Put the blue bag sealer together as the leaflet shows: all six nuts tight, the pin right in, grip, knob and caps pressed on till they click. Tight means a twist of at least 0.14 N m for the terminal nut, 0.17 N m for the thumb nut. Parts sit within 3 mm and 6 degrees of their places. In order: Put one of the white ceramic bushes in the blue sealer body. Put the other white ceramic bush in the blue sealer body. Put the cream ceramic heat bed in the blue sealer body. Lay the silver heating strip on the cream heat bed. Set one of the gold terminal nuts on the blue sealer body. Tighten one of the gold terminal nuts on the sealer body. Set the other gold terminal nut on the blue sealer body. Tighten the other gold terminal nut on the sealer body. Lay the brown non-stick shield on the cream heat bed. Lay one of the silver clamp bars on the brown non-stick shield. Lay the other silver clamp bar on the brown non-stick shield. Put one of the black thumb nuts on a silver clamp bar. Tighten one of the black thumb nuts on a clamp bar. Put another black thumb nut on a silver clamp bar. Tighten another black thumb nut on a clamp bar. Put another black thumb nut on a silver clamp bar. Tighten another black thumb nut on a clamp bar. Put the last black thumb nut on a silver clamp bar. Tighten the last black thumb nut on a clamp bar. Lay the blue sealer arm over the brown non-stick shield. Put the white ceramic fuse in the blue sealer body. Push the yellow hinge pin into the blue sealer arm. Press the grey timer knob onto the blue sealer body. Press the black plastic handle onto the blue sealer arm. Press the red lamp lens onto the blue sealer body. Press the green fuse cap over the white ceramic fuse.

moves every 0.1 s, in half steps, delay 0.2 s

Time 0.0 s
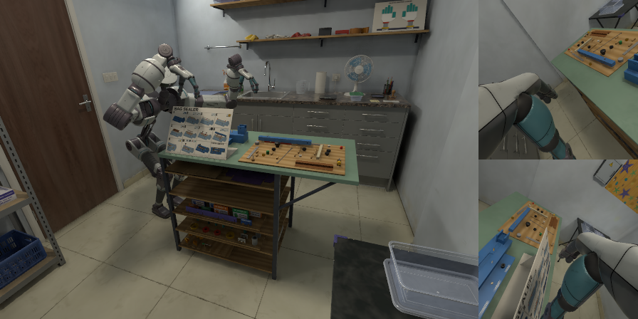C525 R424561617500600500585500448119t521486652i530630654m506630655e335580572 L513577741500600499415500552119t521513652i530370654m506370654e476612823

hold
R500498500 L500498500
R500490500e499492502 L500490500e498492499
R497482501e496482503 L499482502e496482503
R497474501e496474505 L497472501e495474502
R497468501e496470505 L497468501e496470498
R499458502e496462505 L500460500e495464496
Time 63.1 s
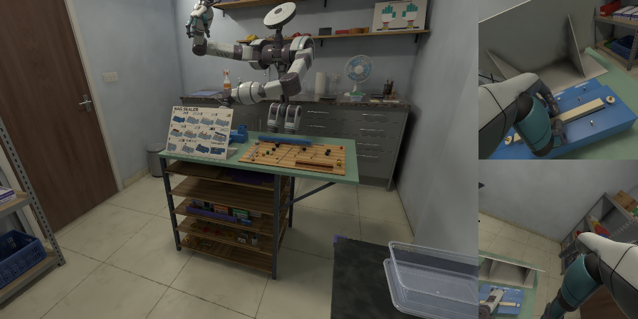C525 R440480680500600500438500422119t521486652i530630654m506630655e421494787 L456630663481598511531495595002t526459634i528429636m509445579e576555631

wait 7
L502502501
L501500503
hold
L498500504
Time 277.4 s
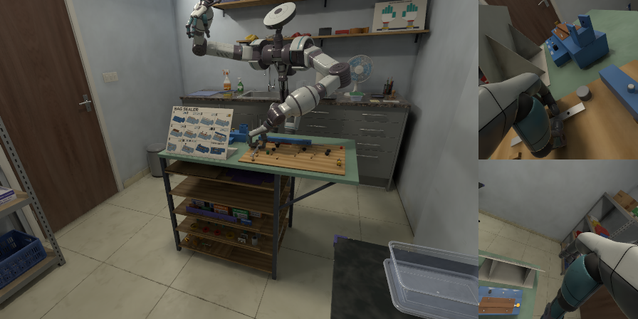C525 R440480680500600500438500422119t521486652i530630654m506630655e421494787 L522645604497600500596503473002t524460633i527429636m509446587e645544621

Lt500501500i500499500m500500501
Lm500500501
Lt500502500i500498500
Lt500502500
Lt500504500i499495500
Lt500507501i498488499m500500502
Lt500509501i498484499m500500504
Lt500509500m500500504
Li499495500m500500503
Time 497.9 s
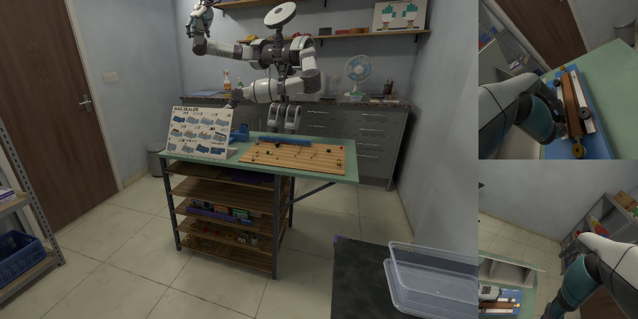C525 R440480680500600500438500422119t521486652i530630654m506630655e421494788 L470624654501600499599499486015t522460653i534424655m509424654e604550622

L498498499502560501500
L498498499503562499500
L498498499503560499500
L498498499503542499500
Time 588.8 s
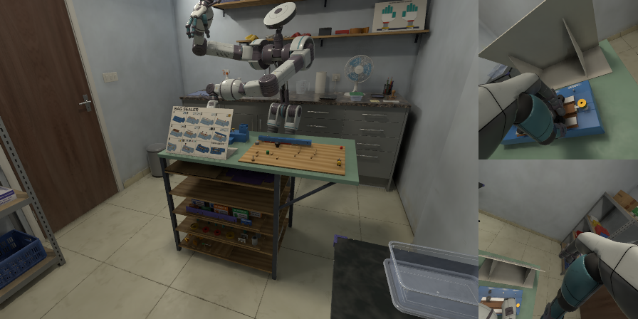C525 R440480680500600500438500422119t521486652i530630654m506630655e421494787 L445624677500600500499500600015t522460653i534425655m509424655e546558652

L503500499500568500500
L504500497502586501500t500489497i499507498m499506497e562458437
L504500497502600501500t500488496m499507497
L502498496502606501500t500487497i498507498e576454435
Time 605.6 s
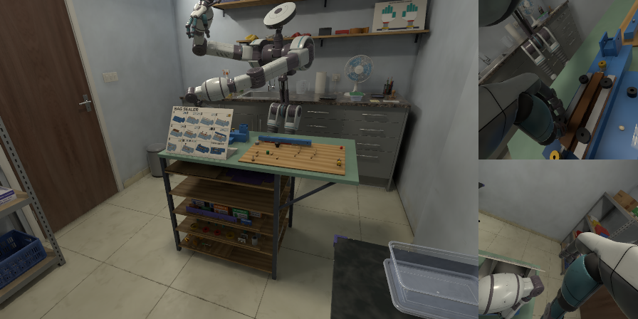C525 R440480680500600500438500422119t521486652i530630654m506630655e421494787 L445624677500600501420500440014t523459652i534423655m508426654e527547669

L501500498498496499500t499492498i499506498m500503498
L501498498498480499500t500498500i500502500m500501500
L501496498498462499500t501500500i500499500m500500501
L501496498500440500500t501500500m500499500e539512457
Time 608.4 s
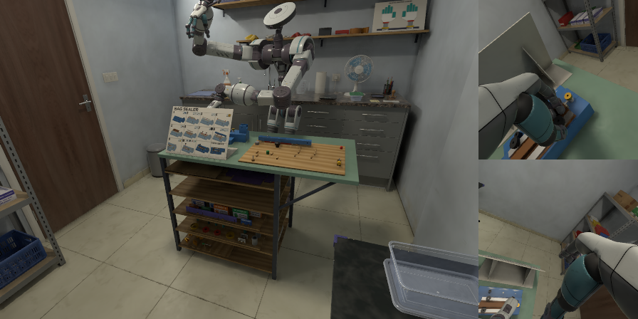C525 R440480680500600500438500422119t521486652i530630654m506630655e421494787 L445624677500600501562499579024t521464653i534420655m509419655e567577648

hold
Lt500499500i500503500m501501500
Lt500495500i500506500m501504500
Lt500495500i500507499m500505500
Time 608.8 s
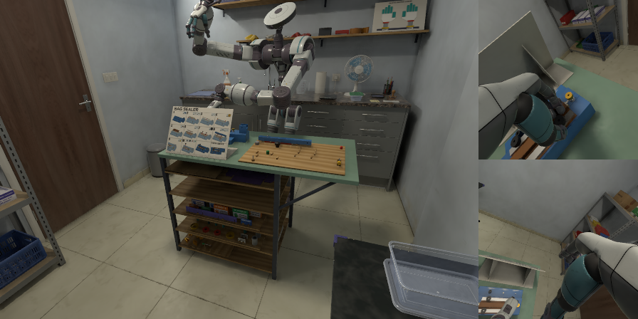C525 R440480680500600500438500422119t521486652i530630654m506630655e421494787 L446624677501600500561499579024t521464653i534420655m509419655e566577649

Lt500495500i500507499m500505500
Lt500498499i500503499m500501499
Lt501492498i499504499m500503498
Lt501487496i499506498m499506497
hold
Lt501490497i499505498m500505498
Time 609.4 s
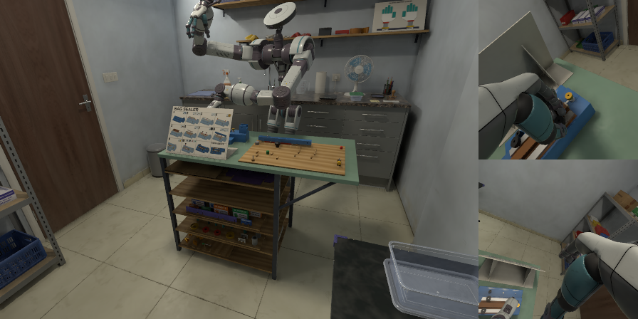C525 R440480680500600500438500422119t521486652i530630654m506630655e421494787 L445624677501600500561499579016t522461653i534425655m509423654e566577649

L501500498500512500500
L501500498500528500500
L501500498500550500500e536474464
L501498498502570501500t500489497i499506498
L501498498502582501500t500487496i499507498m499506498
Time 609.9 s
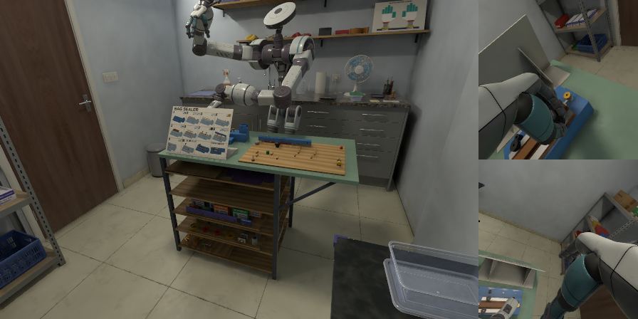C525 R440480680500600500438500422119t521486652i530630654m506630655e421494787 L446624677501600500572499570015t522460653i534426655m509423654e570575645

L499500497502584501500t500486496e539458457
L499500497502580501500
L498500499504574502500
L498500499504570500500
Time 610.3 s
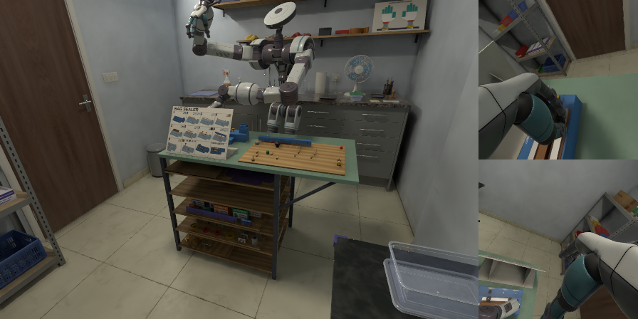C525 R440480680500600500438500422119t521486652i530630654m506630655e421494787 L446624677501600499597499526015t522460653i534426654m509423654e576568638

L496500498504568500500
L496500498504566500500
L496500498502566501500
L496500498502568501500
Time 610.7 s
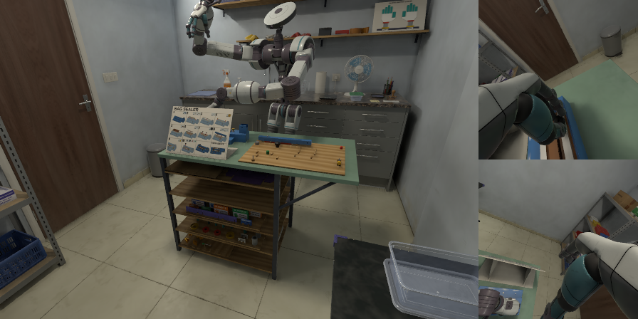C525 R440480680500600500438500422119t521486652i530630654m506630655e421494788 L446624677501600499596499473014t521460653i534427654m508424654e577560633

L496500498503572499500
L496500500503576499500
L496500500501578498500
L496500500501582498500e419490543
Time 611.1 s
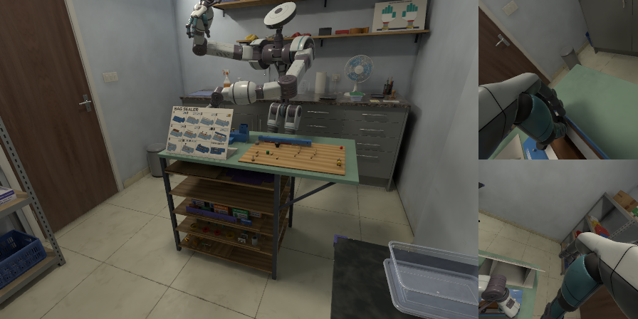C525 R440480680500600500438500422119t521486652i530630654m506630655e421494787 L446624677500600499572499430014t522460653i534427654m508424654e571559636

L496500500501586498500
L496500500501590498500
L496498500499594497500e393466572
L495498502499596497500
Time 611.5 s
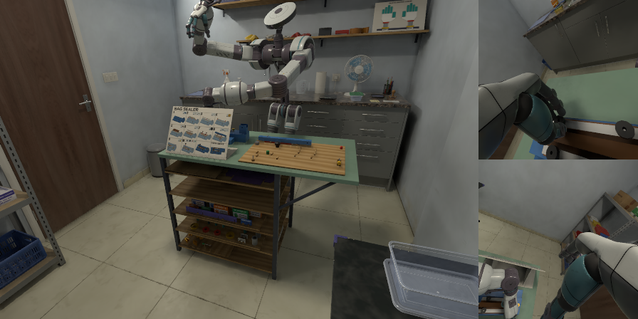C525 R440480680500600500438500422119t521486652i530630654m506630655e421494787 L446624676499600500520500402014t522460653i534426654m508424654e556558644

L495498502499596497500
L495500502497592496500e410464583
L496500503497584496500
L496500503497560496500
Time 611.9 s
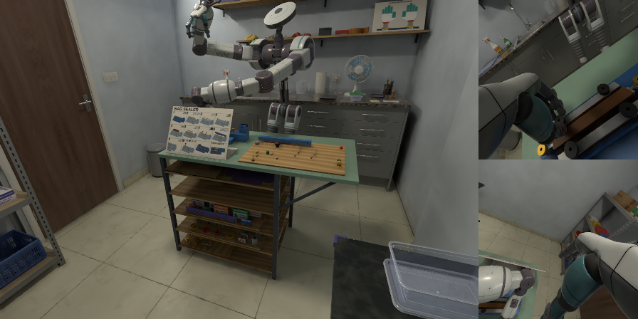C525 R440480680500600500438500422119t521486652i530630654m506630655e422494788 L445624676499600501453500412014t522459653i534426655m508424654e537552659

L496500503497528496500
hold
L499500502t499488496i498508497
hold
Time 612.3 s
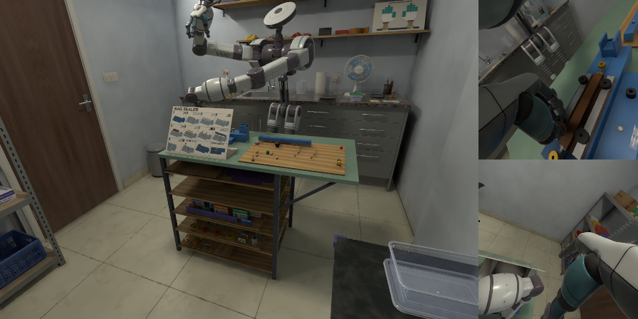C525 R440480680500600500438500422119t521486652i530630654m506630655e421494787 L445624676500600501420501440014t522459653i535425655m508424654e527548670

L499500502500490500500t500494499i499504499m500502499
L499498502500474500500t501500500i500499500m500500501
L499498502500450500500m500499500e529510463
L499498502502430501500t500501500i500499500
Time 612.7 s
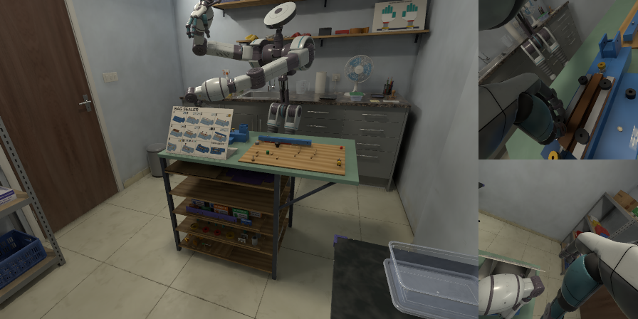C525 R440480680500600500438500422119t521486652i530630654m506630655e421494787 L445624676501600500422500438014t522459653i534426655m508423654e527548670

L503500499504414500500i500499500m500499500
L503502499504402500500t500501500i500499500m500498500e594538417
L504502497504396502500t501503500i500497500m500497500
L504500500505396504500m500498500e623538418
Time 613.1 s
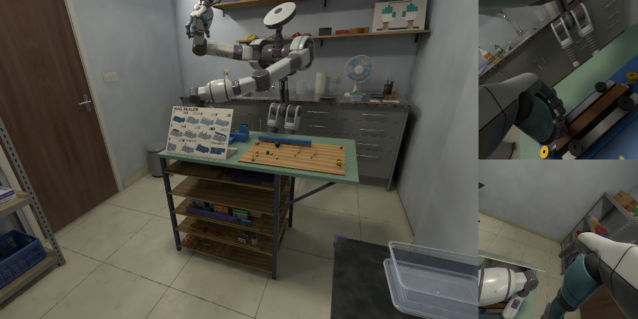C525 R440480680500600500438500422119t521486652i530630654m506630655e421494788 L445624677501600500459501409018t522461653i535423655m508422654e536552659

L504500500506400505500t501502499
L504500500506404505500t500500499e610522438
L504502502504412506500i500498500
L502500501504422506500t499500501i499499500
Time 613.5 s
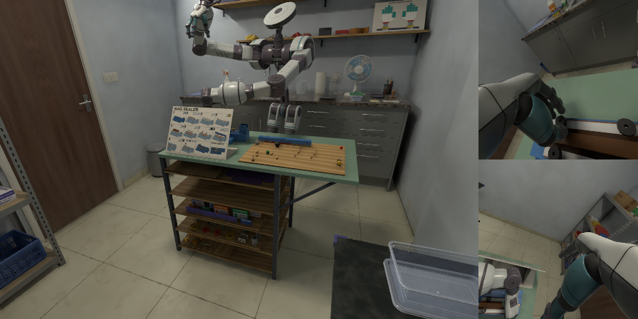C525 R440480680500600500438500422119t521486652i530630654m506630655e421494788 L445623677500600502532502405023t522464653i535421655m508420654e559559643

L501500503504428506500e564508474
L501502503502432505500
L503502504500438504500
L502500501500438504500
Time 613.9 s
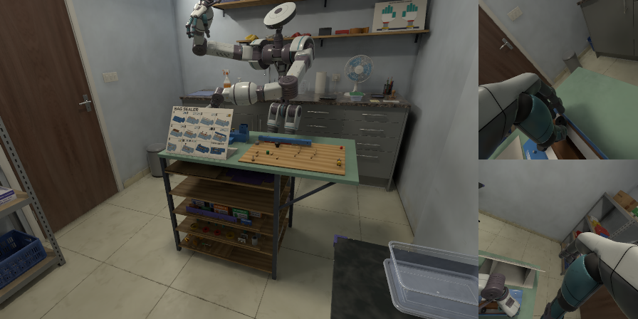C525 R440480680500600500438500422119t521486652i530630654m506630655e421494787 L445624677497600503580504441025t522465653i534419655m508420654e575560634

L502502501498438504500
L500502500498434504500
L500500500497426505500
L502500501496418505500
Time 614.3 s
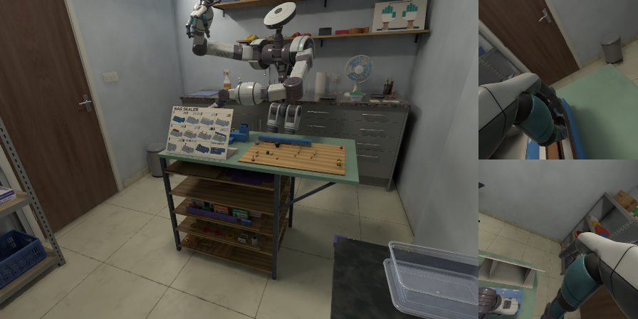C525 R440480680500600500438500422119t521486652i530630654m506630655e421494787 L446624677495600502598506483024t521465654i534419655m508420654e581563633

L501500503494408504500
L498502504494402504500e444564568
L497504505495410502500
L496504503493426501500
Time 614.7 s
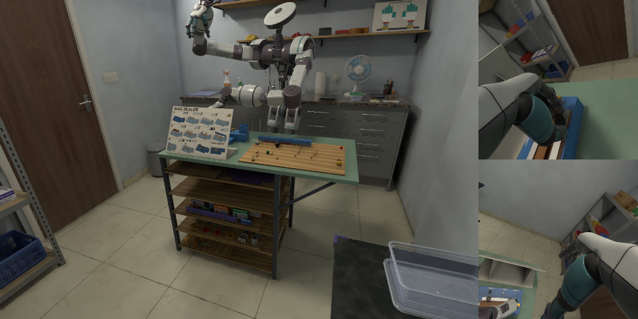C525 R440480680500600500438500422119t521486652i530630654m506630655e421494787 L446624677492600498591508541024t521464654i534419655m508420654e580577641

L499502502494458499500
hold
L502500496496498498500m501500500
hold
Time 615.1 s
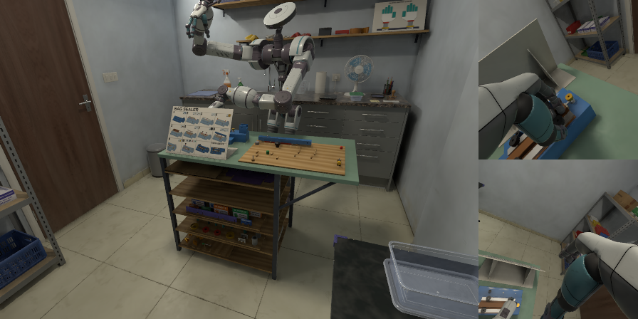C525 R440480680500600500438500422119t521486652i530630654m506630655e421494787 L445625677493600493558510581024t521464654i534419655m508420655e569585654

hold
Lt500498500i500501500m500501500
Lt500495500i500505500m500504500
Lt500494500i500506500m500505500
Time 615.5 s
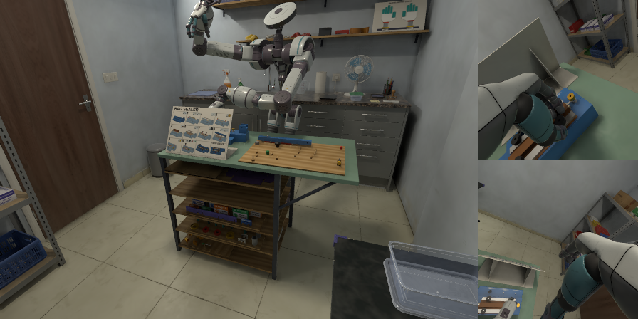C525 R440480680500600500438500422119t521486652i530630654m506630655e421494787 L446625677494599492558510581024t521464654i534419655m509420655e569585654

Lt500494500i500506500m500505500
L500500500t500498499i500502499m500501499
Lt501486496i499506498m499506497
Lt502475491i498512496m499511495
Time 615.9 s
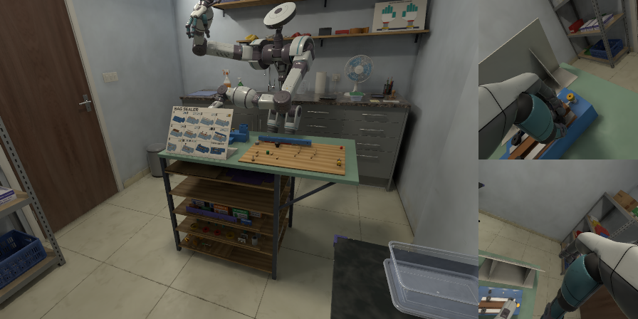C525 R440480680500600500438500422119t521486652i530630654m506630655e421494787 L446625677494599492558510581017t521461654i534424655m509423655e569585654

Lt503467487i497515494m499515493
hold
L501500498500508500500i497514495m499515494
L501502498500522500500e518486478
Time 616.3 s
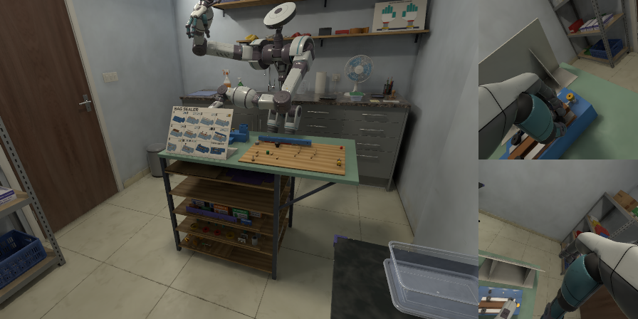C525 R440480680500600500438500422119t521486652i530630654m506630655e421494787 L446625677494599492558510581013t522459653i534426654m509424654e569585654

L502500496500540500500
L502500496500560500500
L502500496501572498500e555460442
L500500496503576499500
